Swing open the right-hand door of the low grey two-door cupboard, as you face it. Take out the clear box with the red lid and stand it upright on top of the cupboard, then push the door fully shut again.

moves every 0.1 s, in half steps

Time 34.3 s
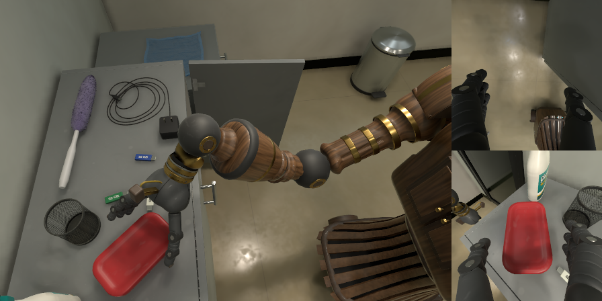C560 R461639285450565442424500565126t500426645i523571646m500572647r477572646e554658329 L483712200500600500492500600126t500576645i523426647m500426647r477426647e566665216

R545444567
R550456575
R549470578
R546482575
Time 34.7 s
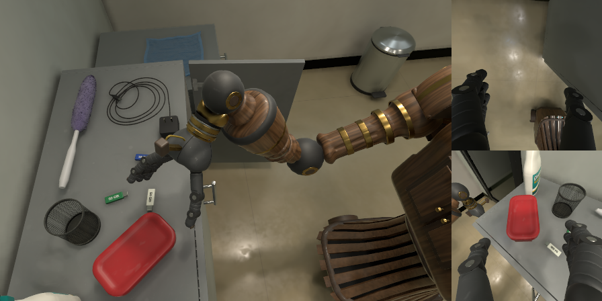C560 R472630302450565442424500565126t500426645i523571646m500572647r477572646e553660339 L483712200500600500492500600126t500576645i523426647m500426647r477426647e566665216

R539492564
R531496548
R520498531
R511500517
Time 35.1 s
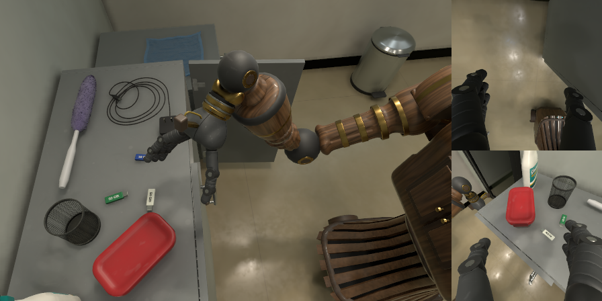C560 R478630311450565442424500565126t500426645i523571646m500572647r477572646e553664349 L483712200500600500492500600126t500576645i523426647m500426647r477426647e566665216

R505500507
R501500502
hold
hold
R500500511t500507500i500494500m500494500r500494500
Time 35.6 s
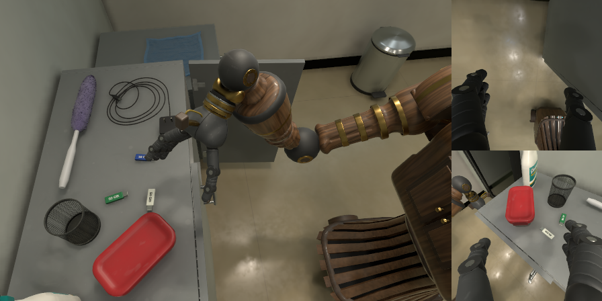C560 R478630312451565442424500565126t500426645i523571646m500572647r477572646e553664350 L483712200500600500492500600126t500576645i523426647m500426647r477426647e566665216

R500504523t500513500i500488500m500488500r500488500
R500508545498500501500i500488500m500488500r500488500
R499510565499498503500t500509500i500488500m500489500r500488500
R502512585499498503500t500506500i500488500m500489500r500488500
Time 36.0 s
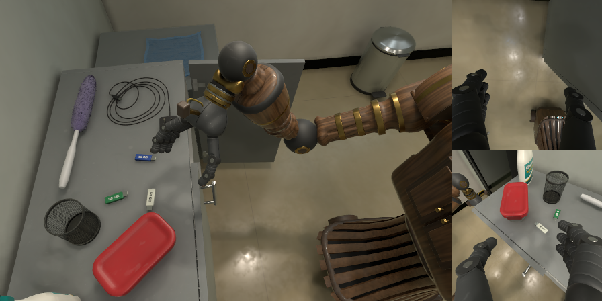C560 R478631321450564442424500564103t500439645i523559647m500559647r477559647e554665360 L483712200500600500492500600126t500576645i523426647m500426647r477426647e566665216

R505514599t500506500i500488500m500489500r500488500
R509514603498498501500t500506500i500488500m500489500r500488500
R510512605t500507500i500488500m500489500r500488500
R512510605t500508500i500488500m500488500r500488500
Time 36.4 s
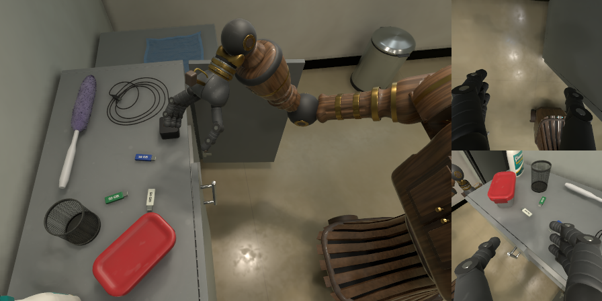C560 R479635344451563440423500564084t500444645i523545647m500546647r477545647e561665385 L483712200500600500492500600126t500576645i523426647m500426647r477426647e566665216

R514510604t500509500i500488500m500488500r500488500
R516510603502498499500t500510500i500488500m500488500r500488500
R518508602t500510500i500488500m500488500r500488500
R518508602t500510500i500489500m500488500r500489500
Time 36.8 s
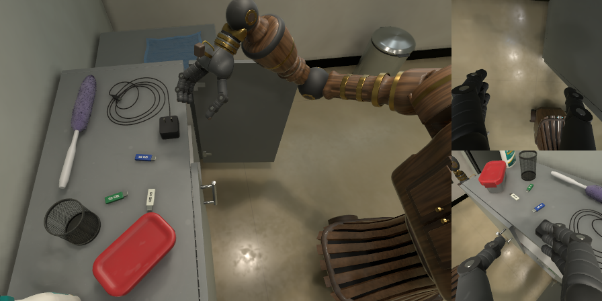C560 R483637367451564440422499563061t500454646i523531647m500533647r477531647e571660407 L483712200500600500492500600126t500576645i523426647m500426647r477426647e566665216

R518508602501500497500t500510500i500495500m500494500r500495500
R519508602501498497500t500511500i500495500m500494500r500495500
R521510601502498499500t500512500
R522510603504500499500t500513500i500498500
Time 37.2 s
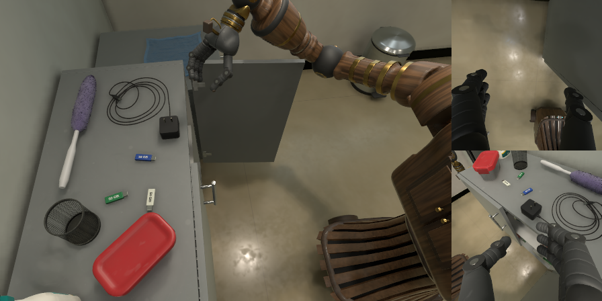C560 R487639390453565440422500562041t500465646i523524647m500524647r477524647e583652422 L483712200500600500492500600126t500576645i523426647m500426647r477426647e566665216

R522510603503500497500t500504499i500497500m500497500r500497500
R523512600t500511496i500494498m500494498r500494498
R525514600504498499500t500504499i500499500m500499500r500499500
R525516600504498499500t500510498i500497499m500497499r500497499
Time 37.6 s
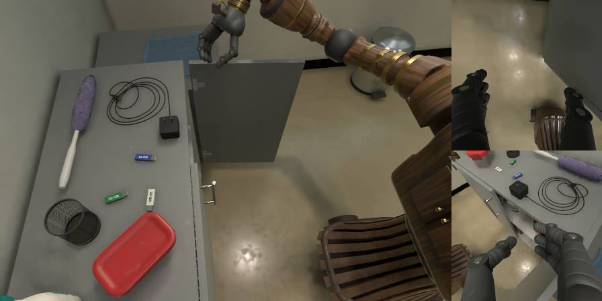C560 R491641410454566441421500562029t500474644i523520646m500521646r477520646e592645430 L483712200500600500492500600126t500576645i523426647m500426647r477426647e566665216

R525520600t500500502i500503501m500503501r500503501
R526526597503500497500t500499501
R527532594
R530542589504500499500
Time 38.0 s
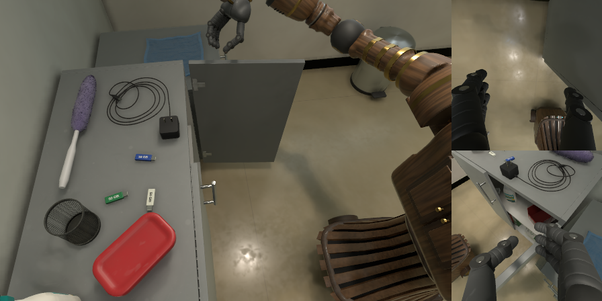C560 R498648435455568442421500561029t500476645i523522647m500522647r477522647e595640433 L483712200500600500492500600126t500576645i523426647m500426647r477426647e566665216

R531554580504500499500i500501500r500501500
R530570563503500497500
R529584542503498497500
R525586516
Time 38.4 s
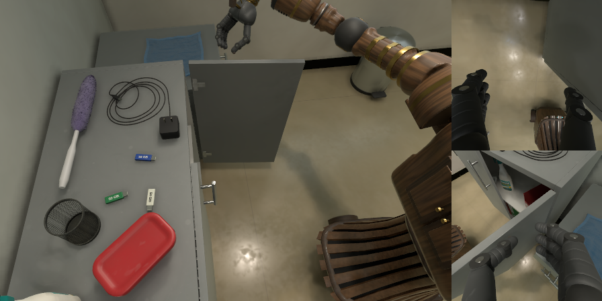C560 R505663449457570443420500560030t500475645i523523647m500523647r477523647e599640435 L483712200500600500492500600126t500576645i523426647m500426647r477426647e566665216

R519578495502500499500
R514552482
R509526473502500499500
R505510468504498499500
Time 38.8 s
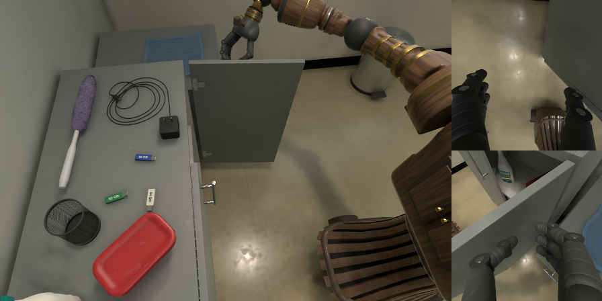C560 R508675446457570444420500560030t500475645i523523647m500523647r477523647e608641438 L483712200500600500492500600126t500576645i523426647m500426647r477426647e566665216

R504502464501496497500
R502498461503494497500
R499498451503492497500
R500498449505492496500t500497501
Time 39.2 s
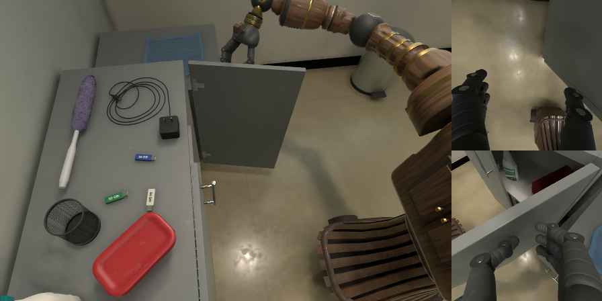C560 R508676438461573444418500557027t500478644i523523647m500523647r477523647e611639439 L483712200500600500492500600126t500576645i523426647m500426647r477426647e566665216

R497498452506494498500
R494498457504496499500
R494498457503500497500
R491498454503502497500
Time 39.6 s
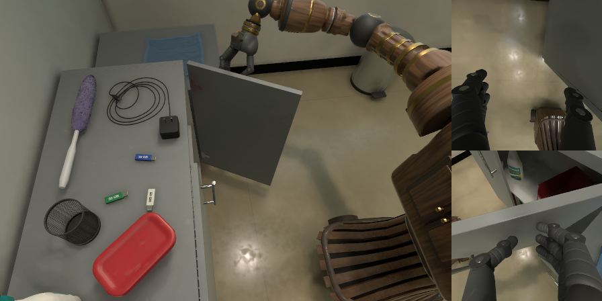C560 R507676428464576445416500555030t500475645i523525647m500523647r477523647e611639439 L483712200500600500492500600126t500576645i523426647m500426647r477426647e566665216

R489498455504504499500i500498500
R486498456504506499500
R484498457501510497500
R479498457502512499500
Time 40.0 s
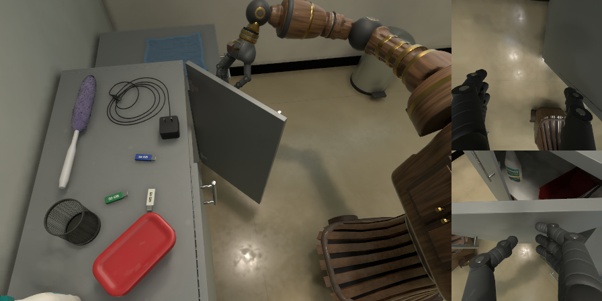C560 R504676418463578449419500559030t500475645i523523647m500523647r477523647e610642438 L483712200500600500492500600126t500576645i523426647m500426647r477426647e566665216

R477500455502514499500
R472500455500518500500
R468500456500520500500
R468498461500522500500
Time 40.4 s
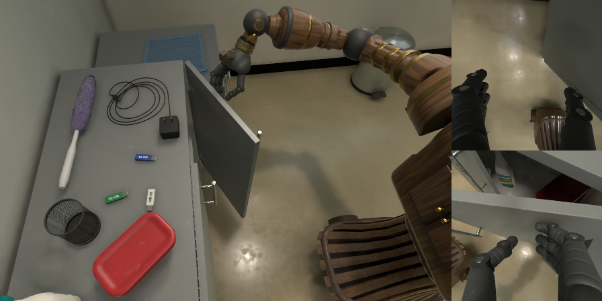C560 R499676410458578454427500568030t500475645i523523647m500523647r477523647e607650434 L483712200500600500492500600126t500576645i523426647m500426647r477426647e566665216

R468498467500522500500
R470498473499522503500
R474500478499520503500
R478500483500518500500
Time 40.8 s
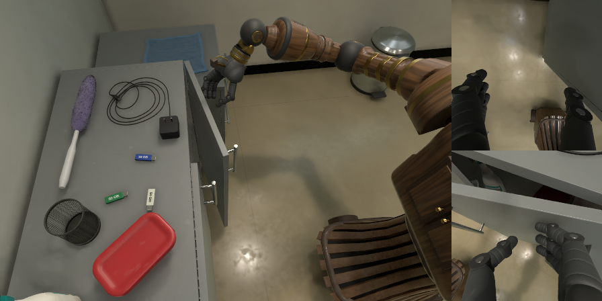C560 R491676402449578463440500580030t500475645i523523647m500523647r477523647e602657429 L483712200500600500492500600126t500576645i523426647m500426647r477426647e566665216

R479498484500516500500
R482500487501512502500
R486500490499512503500
R486498492499510503500
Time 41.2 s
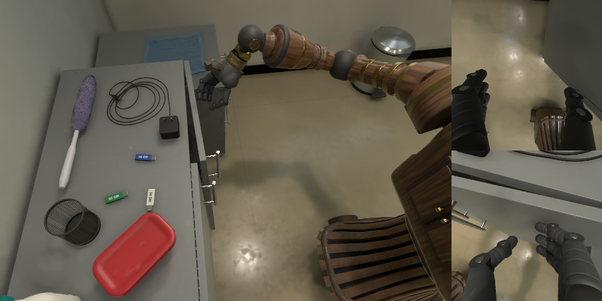C560 R487676399445577468450500586030t500475645i523523647m500523647r477523647e599662425 L483712200500600500492500600126t500576645i523426647m500426647r477426647e566665216

R486498492500510500500
R489500493500508500500
R492500495500506500500
R497498497500504500500
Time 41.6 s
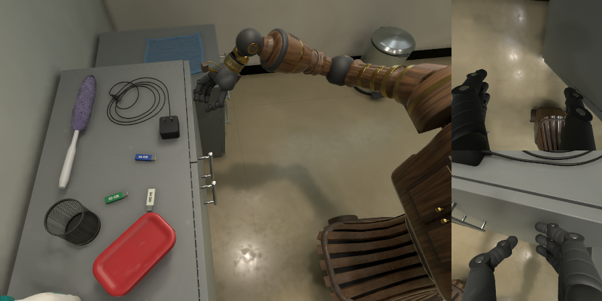C560 R484676398443577471455500589030t500475645i523523647m500523647r477523647e596665422 L483712200500600500492500600126t500576645i523426647m500426647r477426647e566665216

hold
hold
hold
hold
R508496499502500499500t500496500i500504500m500504500r500504500
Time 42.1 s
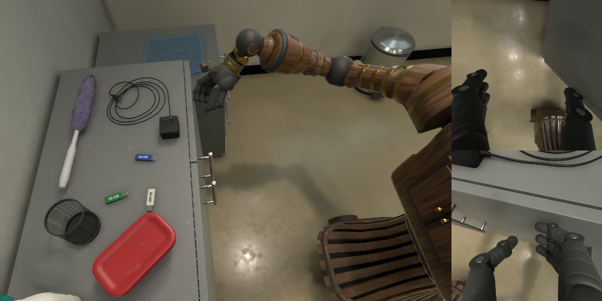C560 R484676398443577472456500590030t500475645i523523647m500523647r477523647e596665422 L483712200500600500492500600126t500576645i523426647m500426647r477426647e566665216

R521494498503500497500t500488500i500513500m500513500r500513500
R538488498503500492500t500480500i500521500m500521500r500521500
R554482496506502487500t500474500i500525500m500525500r500526500
R571478496509502484500t500472500i500528500m500528500r500527500
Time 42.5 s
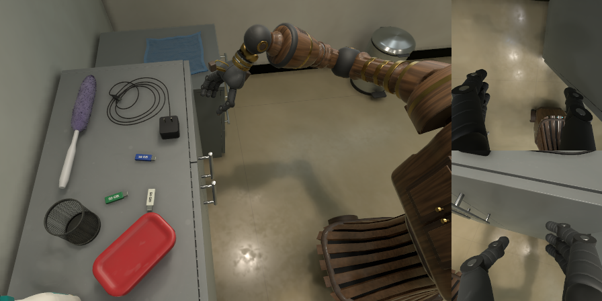C560 R494673397448582476457499590071t500456645i523544647m500544647r477545647e600660427 L483712200500600500492500600126t500576645i523426647m500426647r477426647e566665216

R582476497508500482500t500469499i500529499m500526499r500528499
R575476495506500483500t500473499i500521500m500521500r500520500
R562480495507500485500t500482499m500512500
R542488499504500488500t500491500i500508500m500508500r500508500
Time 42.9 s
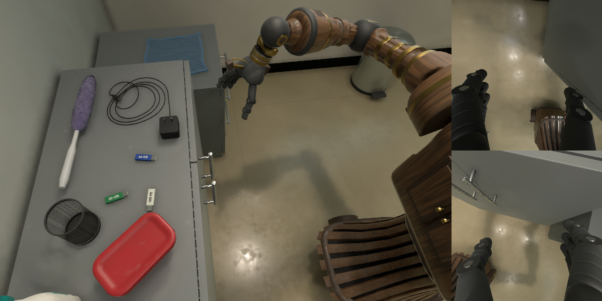C560 R510669397458589481457499590124t500427645i523570647m500569647r477569647e610643437 L483712200500600500492500600126t500576645i523426647m500426647r477426647e566665216

R525492499502500493500t500496500m500506499r500506499
R513494499
R504498500r500502500
Rm500501500
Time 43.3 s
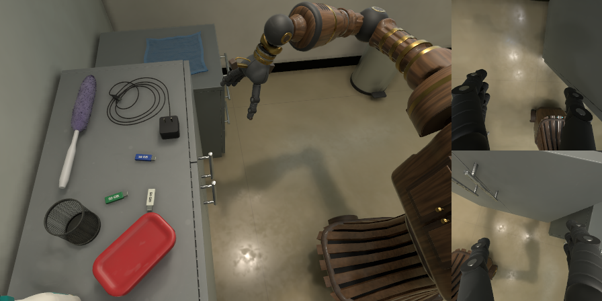C560 R512668396460590481457500590126t500425645i523574647m500574647r477574646e612635440 L483712200500600500492500600126t500576645i523426647m500426647r477426647e566665216

hold
hold
hold
hold
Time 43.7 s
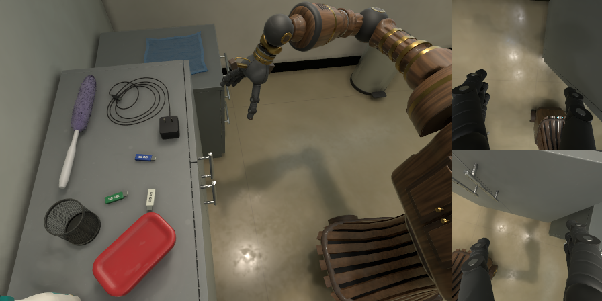C560 R512668396460590481457500590126t500425645i523574647m500574647r477574647e612635440 L483712200500600500492500600126t500576645i523426647m500426647r477426647e566665216

hold
hold
hold
hold
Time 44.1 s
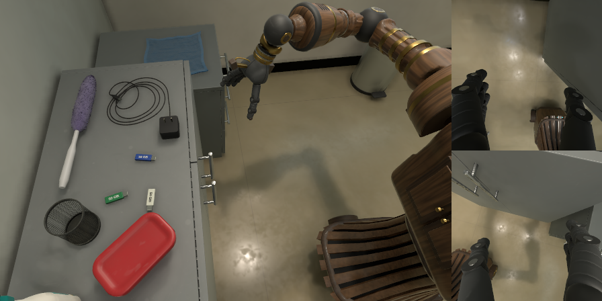C560 R512668396460590481457500590126t500425645i523574647m500574647r477574647e612635440 L483712200500600500492500600126t500576645i523426647m500426647r477426647e566665216

done
